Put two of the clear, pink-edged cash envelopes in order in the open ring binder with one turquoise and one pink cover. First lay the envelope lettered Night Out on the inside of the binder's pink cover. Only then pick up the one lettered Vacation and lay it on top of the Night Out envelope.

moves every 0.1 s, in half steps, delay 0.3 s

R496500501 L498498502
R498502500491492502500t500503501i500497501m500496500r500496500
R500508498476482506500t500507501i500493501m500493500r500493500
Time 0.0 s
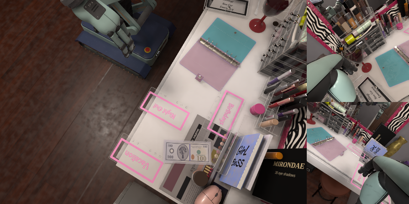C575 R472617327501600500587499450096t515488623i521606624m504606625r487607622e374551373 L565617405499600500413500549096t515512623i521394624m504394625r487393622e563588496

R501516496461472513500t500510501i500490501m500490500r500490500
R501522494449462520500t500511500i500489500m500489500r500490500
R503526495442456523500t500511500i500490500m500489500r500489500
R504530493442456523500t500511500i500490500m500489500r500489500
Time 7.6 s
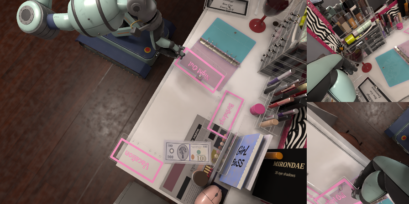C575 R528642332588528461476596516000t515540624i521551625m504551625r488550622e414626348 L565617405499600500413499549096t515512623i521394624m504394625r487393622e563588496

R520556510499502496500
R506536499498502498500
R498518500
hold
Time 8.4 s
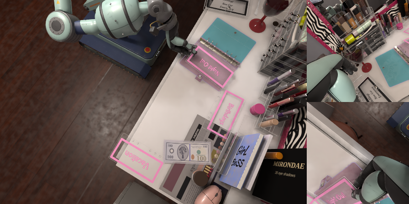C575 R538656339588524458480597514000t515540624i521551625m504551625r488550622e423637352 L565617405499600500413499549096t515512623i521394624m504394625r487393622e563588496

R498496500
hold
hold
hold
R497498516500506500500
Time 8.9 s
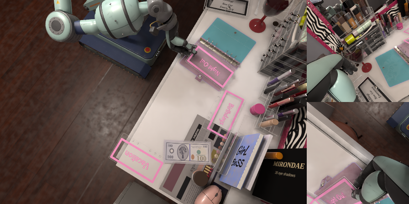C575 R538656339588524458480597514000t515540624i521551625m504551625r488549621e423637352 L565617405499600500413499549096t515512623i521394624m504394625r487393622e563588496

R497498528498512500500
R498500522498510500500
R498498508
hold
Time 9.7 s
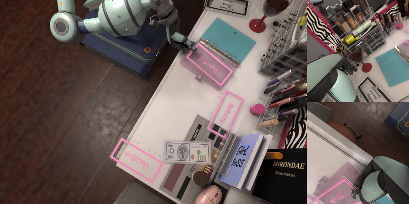C575 R538655342585524453481597515000t515540624i521551625m504551625r488549621e425639353 L565617405499600500413499549096t515512623i521394624m504394625r487393622e563588496

R500504500523500529500i500502500
R502500498523500527500m500502500r500502500
R502496498522500525500t500500499i500501500
R496494501513500517500t500497500i500502500m500503500r500503500
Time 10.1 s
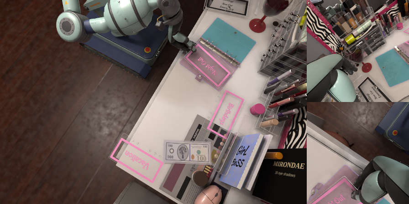C575 R538658342578547458463588529000t516538624i521552625m504551625r488550622e434636352 L565617405499600500413499549096t515512623i521394624m504394625r487393622e563588496

R488492508507500507500t500493500i500509499m500508500r499511501
R471492521500500500500t500488500i500513500m500512500r500513500
R460490529495500495500t500488500i500513500m500512500r500515500
R462486529490500488500t500493500i500508500m500509500r501508499
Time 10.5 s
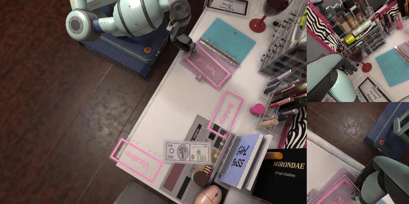C575 R537658343571560464452579538005t515535624i521556626m504555625r487554622e440634352 L565617405499600500413499549096t515512623i521394624m504394625r487393622e563588496

R469484524489500484500t500498500i500503500r500505500
R481490515492500490500r500501500
hold
hold
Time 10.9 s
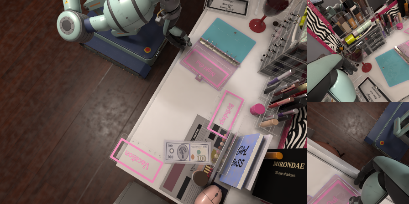C575 R530655349575553461458585533028t515525624i521568625m504568625r488568622e430635351 L565617405499600500413499549096t515512623i521394624m504394625r487393622e563588496

hold
R472494497500500498500
R444490487498498498500
R421490466498496498500
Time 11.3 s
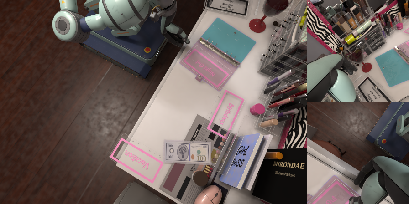C575 R530654349576551460459586532028t516525624i521568625m504568625r488568622e429635351 L565617405499600500413499549096t515512623i521394624m504394625r487393622e563588496

R413496446498496498500
R414502428498496498500
R420504421498496498500
R423506415498498498500
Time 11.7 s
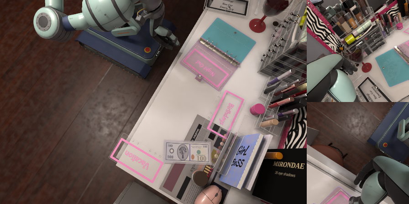C575 R518653344577550461460586531028t515525624i521568625m504568625r488568622e417630349 L565617405499600500413499549096t515512623i521394624m504394625r487393622e563588496

R421508413498498498500
R425508418498496498500
R430508423498496498500e487386504
R432504419496496497500e499434506
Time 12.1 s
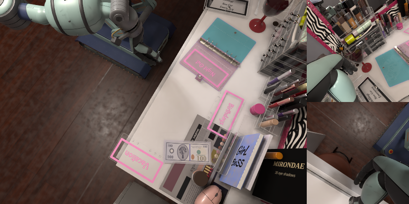C575 R500655324579548462461588529028t515525624i521568625m504568625r488568622e392602348 L565617405499600500413499549096t515512623i521394624m504394625r487393622e563588496

R433502415497496495500e499480504
R431510415499496496500e498510500
R432510413499494496500
R434510413498494498500
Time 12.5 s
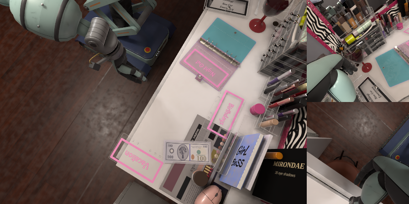C575 R489656308581545463462589526028t515525624i521568625m504568625r488568622e390579350 L565617405499600500413499549096t515512623i521394624m504394625r487393622e563588496

R435512416498496498500
R436512414498496498500
R436512412498494498500
R440512413496494497500
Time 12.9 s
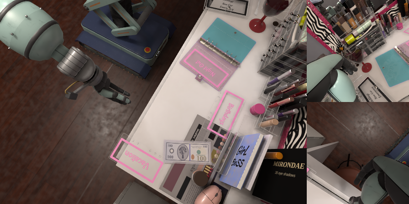C575 R473659286583543465464590524028t515525624i521568625m504568625r488568622e388580351 L565617405499600500413499549096t515512623i521394624m504394625r487393622e563588496

R442514413496496497500
R463520431496498497500
R492526460
R507518483
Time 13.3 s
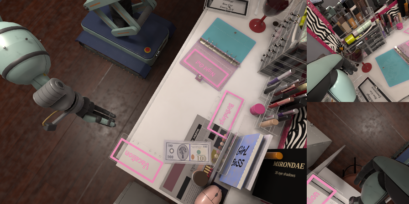C575 R461661266585541468464591522028t515525624i521568625m504568625r488568622e390596349 L565617405499600500413499549096t515512623i521394624m504394625r487393622e563588496

R505504497
hold
hold
hold
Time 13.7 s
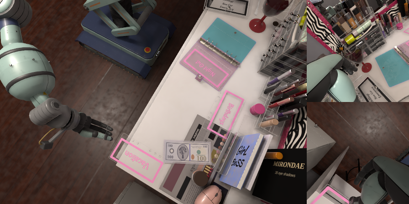C575 R462666260586541468465591521028t515525624i521568625m504568625r488568622e396608347 L565617405499600500413499549096t515512623i521394624m504394625r487393622e563588496

hold
hold
R496498507
hold
R497498505
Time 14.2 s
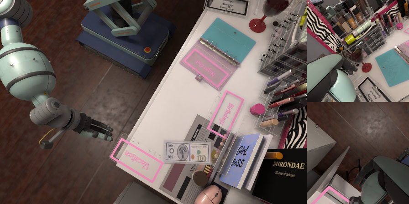C575 R462666260585541468465591521028t515525624i521568625m504568625r488568622e396608347 L565617405499600500413499549096t515512623i521394624m504394625r487393622e563588496

hold
hold
R510506490t500502500i500497500m500498500r500497500
R525512474498498498500t500504500i500495500m500496500r500495500
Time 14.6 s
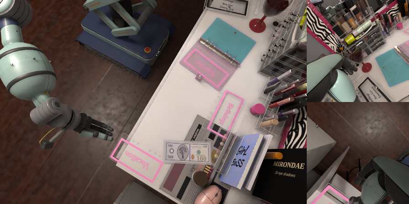C575 R462665260585541468465591521028t515525624i521568625m504568625r488568622e396608347 L565617405499600500413499549096t515512623i521394624m504394625r487393622e563588496

R538512475i500495500m500496500r500495500
R534506482t499503500i500495500m500496500r500495500
R517500495t499503500i500495500m500496500r500495500
Rt500503500i500495500m500496500r500495500
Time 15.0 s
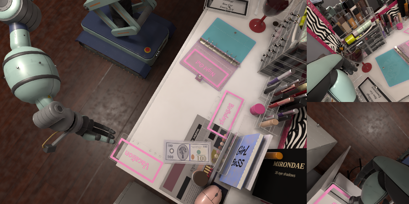C575 R466667256586540469465591521023t516528624i521565626m504566625r488565622e407614345 L565617405499600500413499549096t515512623i521394624m504394625r487393622e563588496

R495498505t500503500i500494500m500496500r500495500
Rt500503500i500494500m500496500r500495500
Rt500503500i500494499m500496500r500495500
Rt500504500i500494499m500496500r500494500
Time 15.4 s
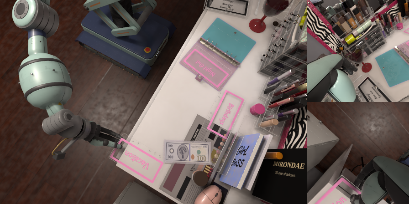C575 R470668254586540469465591520014t515531624i521559626m504561625r488559622e412615344 L565617405499600500413499549096t515512623i521394624m504394625r487393622e563588496

Rt500504500i500496500m500495500
Rt500504500m500495500
Rt500499500m500495500
Rt500503499i500498499m500501500r500498499
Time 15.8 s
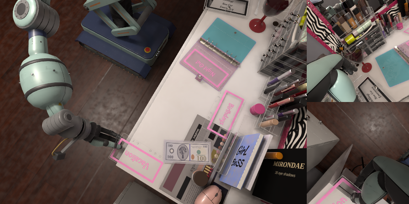C575 R470668254586540469465591520004t515535624i521552625m504556625r487553622e413615344 L565617405499600500413499549096t515512623i521394624m504394625r487393622e563588496

Rt501508497i499495498m500500499
Rt501514496i499493497m500499499r500497499
R487494512t501514495m500498498
R476484520t501513496i500493497m500498499
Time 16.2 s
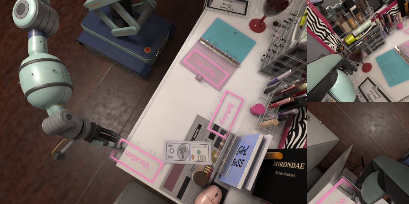C575 R470668254586540469465591520001t515535624i521550625m504553625r487551622e413615344 L565617405499600500413499549096t515512623i521394624m504394625r487393622e563588496

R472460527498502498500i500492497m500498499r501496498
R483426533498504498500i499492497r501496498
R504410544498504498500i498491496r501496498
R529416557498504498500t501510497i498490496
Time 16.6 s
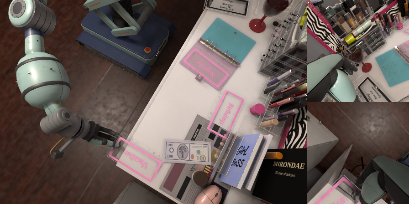C575 R468665255586540468465592520000t515539623i521550625m504552624r487551622e404612346 L565617405499600500413499549096t515512623i521394624m504394625r487393622e563588496

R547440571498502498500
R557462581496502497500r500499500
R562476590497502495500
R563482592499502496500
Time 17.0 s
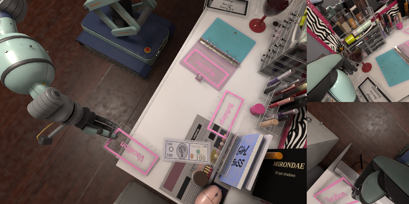C575 R472648264586538465468593520000t515539624i520550625m504551624r488549621e392598348 L565617405499600500413499549096t515512623i521394624m504394625r487393622e563588496

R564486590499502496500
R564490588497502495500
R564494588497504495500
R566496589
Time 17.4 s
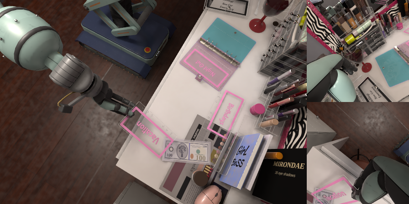C575 R486643282586535462470594519000t515539624i520550625m504551624r487549621e389590349 L565617405499600500413499549096t515512623i521394624m504394625r487393622e563588496

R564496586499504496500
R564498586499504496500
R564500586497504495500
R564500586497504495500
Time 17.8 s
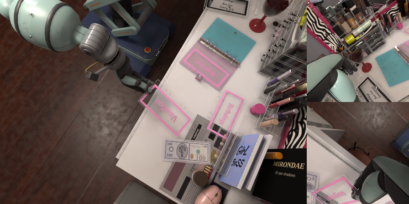C575 R501642300586532459473595518000t515539624i520550625m504551624r487549621e392597348 L565617405499600500413499549096t515512623i521394624m504394625r487393622e563588496

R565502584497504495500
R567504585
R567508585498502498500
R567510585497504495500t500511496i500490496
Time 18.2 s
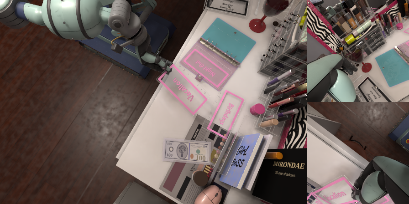C575 R516642318585529456476596517000t515539624i520550625m504551624r487549621e402613346 L565617405499600500413499549096t515512623i521394624m504394625r487393622e563588496

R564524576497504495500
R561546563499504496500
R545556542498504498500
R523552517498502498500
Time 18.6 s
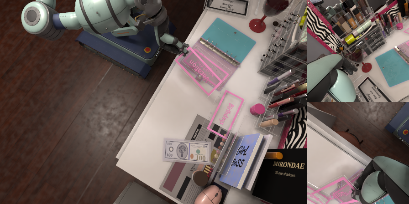C575 R531644336585526454479597516000t515539624i521550625m504551624r487549621e420627348 L565617405499600500413499549096t515512623i521394624m504394625r487393622e563588496

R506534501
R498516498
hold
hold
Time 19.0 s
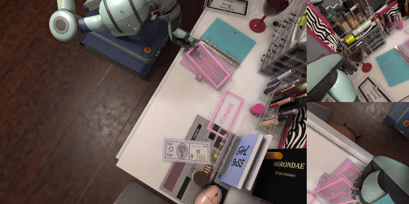C575 R540654343584524452481597515000t515539624i522549625m504551624r487549621e427635351 L565617405499600500413499549096t515512623i521394624m504394625r487393622e563588496

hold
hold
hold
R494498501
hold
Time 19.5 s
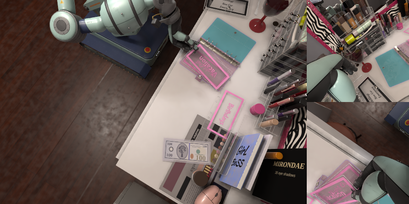C575 R540656343584524452481597515000t515539624i522549625m504551624r487549621e427635351 L565617405499600500413499549096t515512623i521394624m504394625r487393622e563588496

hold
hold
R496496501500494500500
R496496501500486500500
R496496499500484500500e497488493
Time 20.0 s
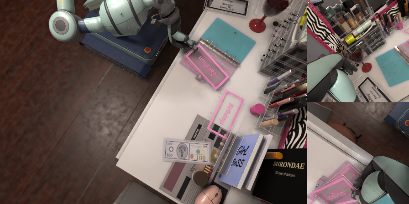C575 R539656343584524452481597515000t515539624i522549625m504551624r487549621e426635351 L565617405499600500413499549096t515512623i521394624m504394625r487393622e563588496

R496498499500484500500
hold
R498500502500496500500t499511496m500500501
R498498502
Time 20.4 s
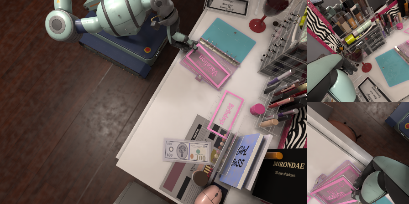C575 R539655343588524460480597513000t515539624i522549625m504551624r487549621e423632350 L565617405499600500413499549096t515512623i521394624m504394625r487393622e563588496

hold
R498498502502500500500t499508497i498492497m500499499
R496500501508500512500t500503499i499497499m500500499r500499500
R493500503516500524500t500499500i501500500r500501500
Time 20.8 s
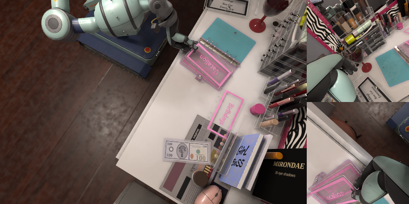C575 R539655343590524463479597513000t515539624i522549625m504551625r487549622e422632350 L565617405499600500413499549096t515512623i521394624m504394625r487393622e563588496

R498502502518500530500i501501500m500501500
R502504500518500530500i501502500m500502501r500502500
R502500498518500530500t500499500
R502496498517500528500t500497500i500504500m500504500r500503500
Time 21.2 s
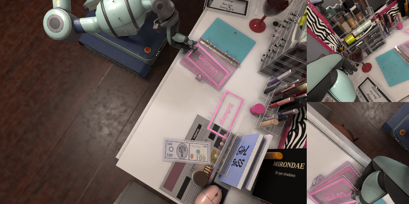C575 R538656343586537465468593520000t515537624i522550626m504551624r487550622e428630349 L565617405499600500413499549096t515512623i521394624m504394625r487393622e563588496

R497494504513500519500t500492500i500508500m500508500r500507500
R486492509t500490500i499512500m500511500r501509499
R470492518500500500500t500489500i499514500m500513501r501513500
R454488526497500495500t500489500i499514500m500513501r500514500
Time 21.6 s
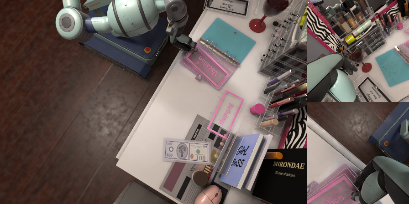C575 R539657343577556471451582530002t515536624i522552625m504553625r487552622e436629349 L565617405499600500413499549096t515512623i521394624m504394625r487393622e563588496

R443470529494492491500t500488500i500513500m500512500r500510500
R437450528493484486500t500492500m500508500r500511500
R430444525493482486500t500497500
R426448522494482487500
